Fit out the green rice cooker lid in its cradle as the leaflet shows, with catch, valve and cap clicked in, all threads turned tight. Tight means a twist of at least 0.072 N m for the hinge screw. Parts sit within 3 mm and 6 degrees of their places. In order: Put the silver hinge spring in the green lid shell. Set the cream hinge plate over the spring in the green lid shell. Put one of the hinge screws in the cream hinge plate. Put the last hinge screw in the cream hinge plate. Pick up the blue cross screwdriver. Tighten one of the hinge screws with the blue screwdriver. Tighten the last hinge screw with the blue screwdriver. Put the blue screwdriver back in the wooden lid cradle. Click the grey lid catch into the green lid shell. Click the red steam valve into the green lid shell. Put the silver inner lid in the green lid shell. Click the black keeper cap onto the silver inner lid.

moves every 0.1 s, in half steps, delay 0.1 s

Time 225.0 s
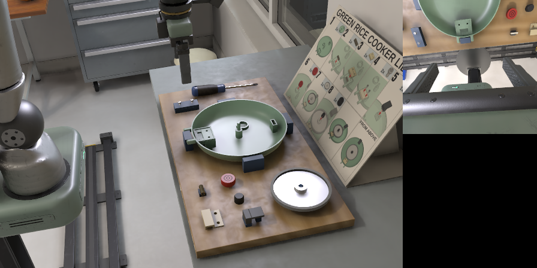C536 R481627485500600500518500402110e394550469

hold
R502510491
R505526478500500500460
R506544461500500500460
R508560448500498500462
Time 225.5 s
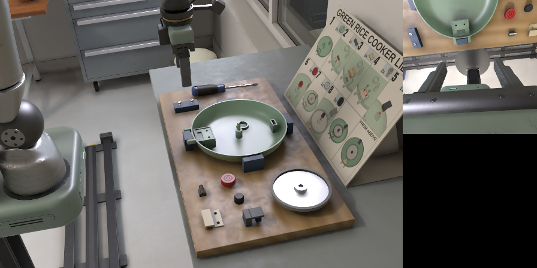C536 R482631482500600500518500402070e395551469

R510570439
R511574438
R509574438
R510574436500498500500
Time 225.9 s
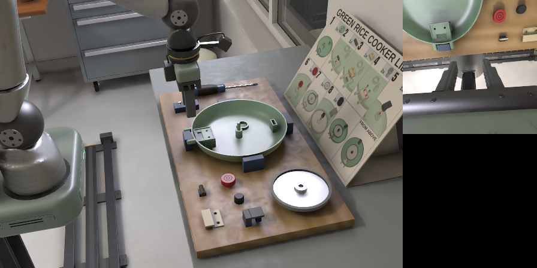C536 R484647469500600500519500402042e400551468

R511574438
R510574439498498499500
R509574441
R508574442
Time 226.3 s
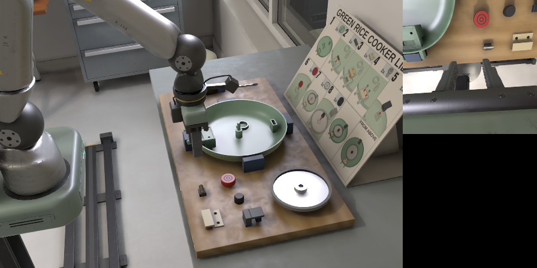C536 R486664455500600500520500402042e411554466

R509566453
R506552467
R502532481
hold
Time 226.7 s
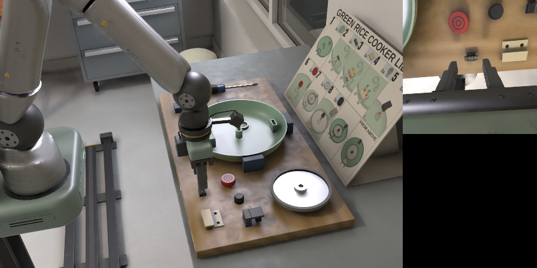C536 R488677445500600500520500402042e422558463

R500500500
hold
hold
R500504500500496500500
R503510500500490500500
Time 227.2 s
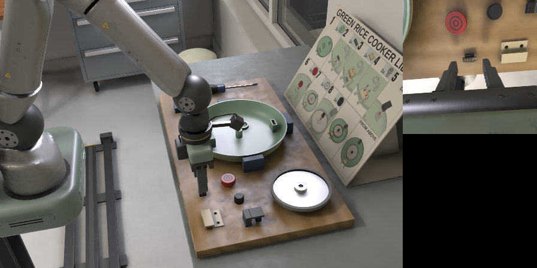C536 R488678445500600500520500402042e423558462

R503520500500488500500
R503528500500490500500
R502524501500494500500
hold
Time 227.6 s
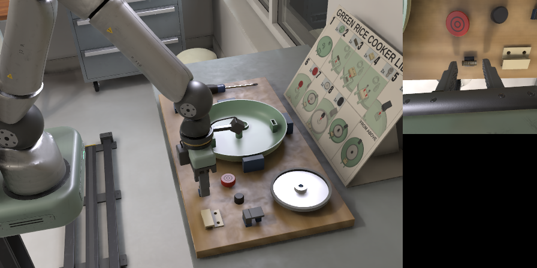C536 R488682445500600500528500404042e426559462

hold
R500500500500500500479
hold
hold
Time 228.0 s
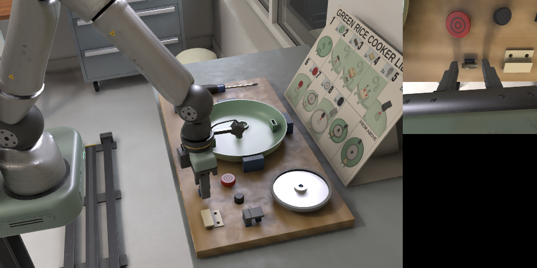C536 R488683445500600500528500404025e427560462

hold
R500500500500500500495
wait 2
R500482503
R500462510
R497456539500502500500
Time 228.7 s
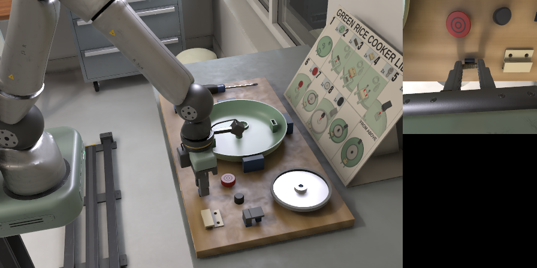C536 R489682445500600500528500404025e426559462

R499460568500504500500
R500468587500506500500
R498476593502506501500
R498484596502506501500
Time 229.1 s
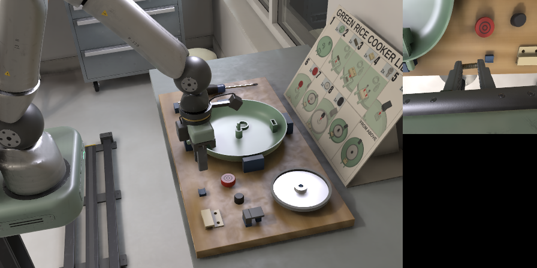C536 R488673459500600499526499403025e419556467

R498488596500506500500
R498496596500506500500
R497504590
R499514568
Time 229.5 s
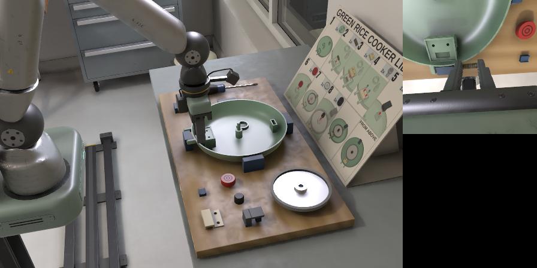C536 R488670480500600499521500402025e417556472

R499518543501502498500
R501514521
hold
R500500500
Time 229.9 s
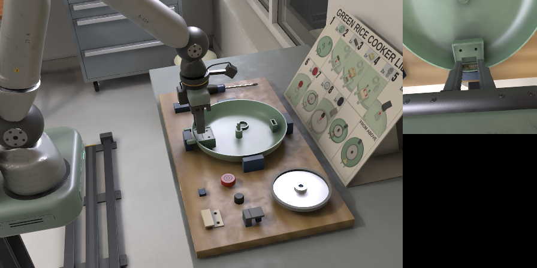C536 R487673491500600500520500402025e419557476

hold
R500502500
R501510498
R501520498
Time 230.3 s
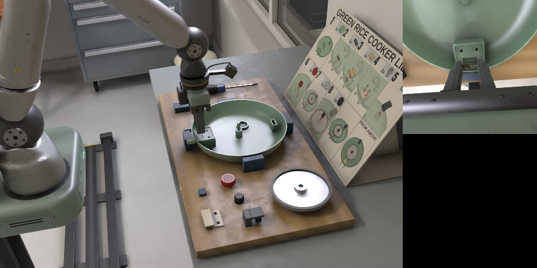C536 R487674491500600500520500402025e419557476

R500520500
R498516499
hold
R500502500
